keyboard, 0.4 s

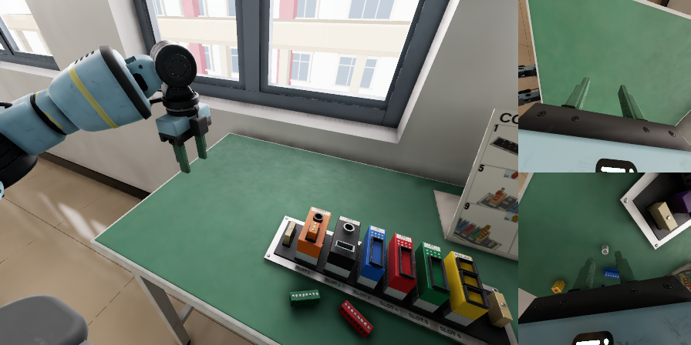R 494 368 94, 0 100 0, -56 0 83, 37. L -153 291 436, 0 100 1, 43 -1 90, 53. Base. Camera 438, 0 60 80, 100 0 0

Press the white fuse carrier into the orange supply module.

R> d1 f37 w1
